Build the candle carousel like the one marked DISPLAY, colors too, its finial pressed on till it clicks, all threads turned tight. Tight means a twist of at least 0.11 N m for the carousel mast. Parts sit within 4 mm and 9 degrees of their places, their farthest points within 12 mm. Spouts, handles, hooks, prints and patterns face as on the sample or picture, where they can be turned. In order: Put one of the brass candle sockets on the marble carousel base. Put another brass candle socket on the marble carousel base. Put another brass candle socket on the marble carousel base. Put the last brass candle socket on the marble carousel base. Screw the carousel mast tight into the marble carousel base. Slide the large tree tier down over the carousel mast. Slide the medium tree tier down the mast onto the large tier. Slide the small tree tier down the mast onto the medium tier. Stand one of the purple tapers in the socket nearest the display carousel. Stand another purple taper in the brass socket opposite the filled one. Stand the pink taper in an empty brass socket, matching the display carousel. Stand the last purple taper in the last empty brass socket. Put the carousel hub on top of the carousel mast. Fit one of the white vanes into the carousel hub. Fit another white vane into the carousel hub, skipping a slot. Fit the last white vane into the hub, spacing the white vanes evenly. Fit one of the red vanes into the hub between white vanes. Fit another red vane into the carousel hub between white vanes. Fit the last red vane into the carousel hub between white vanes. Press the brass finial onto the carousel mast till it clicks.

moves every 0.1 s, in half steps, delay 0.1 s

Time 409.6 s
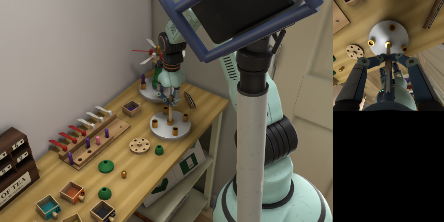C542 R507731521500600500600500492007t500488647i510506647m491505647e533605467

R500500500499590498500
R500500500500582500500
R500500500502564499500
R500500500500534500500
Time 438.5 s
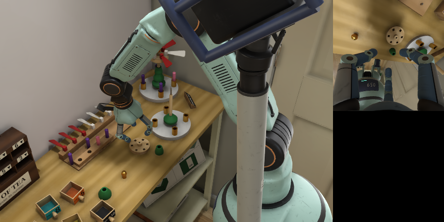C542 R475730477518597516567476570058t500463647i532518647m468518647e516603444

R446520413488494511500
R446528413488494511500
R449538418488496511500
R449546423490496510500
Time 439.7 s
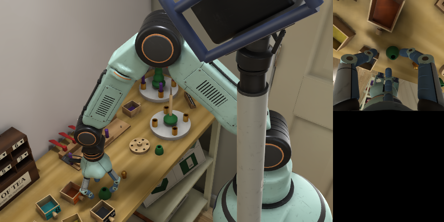C542 R450750436501600500562500579058t500462647i532518647m468518647e498615433

hold
R499516498
R499530498
R499538498
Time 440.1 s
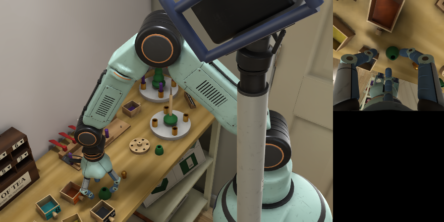C542 R450751436501600500562500579058t500462647i532518647m468518647e497616434

R500538500t500506500i494497500m506497500
R500532500t500512500i489494500m511494500
R500522500t500507500i495497500m504497500
R500510500t500503499i495497498m505497498
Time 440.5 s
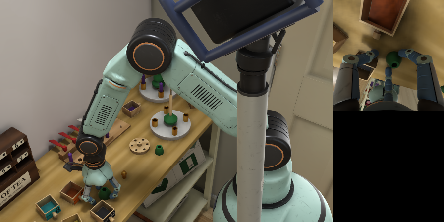C542 R450759436501600500562500579048t500468647i528516647m473516647e493621434

Rt500502498i492496497m508496497
Rt500504498i491496497m509496497
Ri490496497m510495497
hold
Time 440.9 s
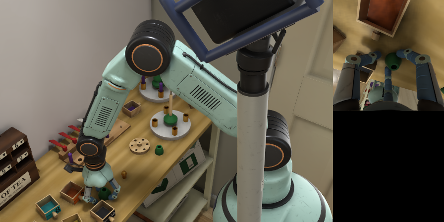C542 R450760436501600500562499579042t500473645i527513646m473513646e492621434

hold
Rm509498497
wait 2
R501488502
R504474507
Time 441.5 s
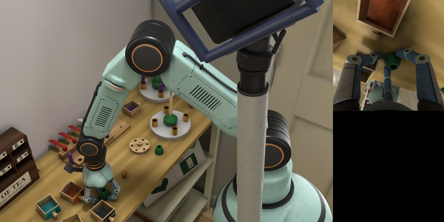C542 R450760436501600500562500579040t500475645i527513646m474511645e492621434

R516464523500502500500
R529458543500504500500
R539452561500504500500
R546450568500504500500
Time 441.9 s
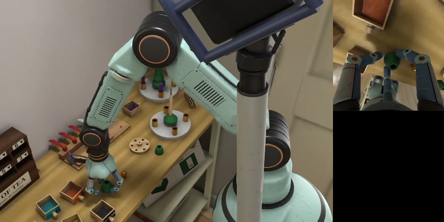C542 R453753442500600500563500578039t500475645i527512646m474511645e498616436

R547450570500504500500
R548450572500504500500
R548450572500504500500
R548450572499506498500
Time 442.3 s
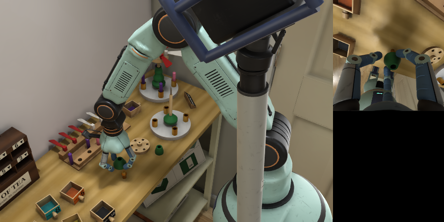C542 R463742457500600500565500576039t500475645i527512646m474511645e510607442

R547450570501506497500
R548450572502504499500
R548450572502504499500
R548450572500504500500
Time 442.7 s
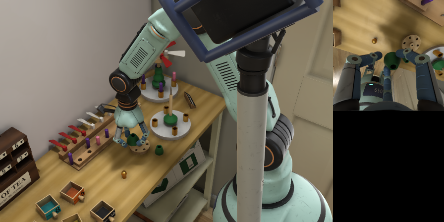C542 R474730473500600500568500573039t500475645i527512646m474511645e522600445

R547450570500504500500
R548450572501506497500
R549454574501506497500
R548458576502504499500
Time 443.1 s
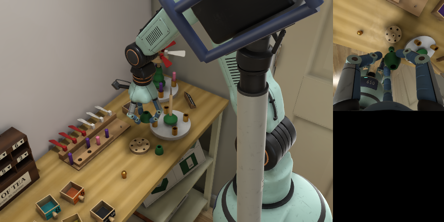C542 R485719489500600500571501571039t500475645i527512646m474511645e531596447

R550460575502504499500
R551462577500504500500
R550468575500504500500
R546472573502504499500
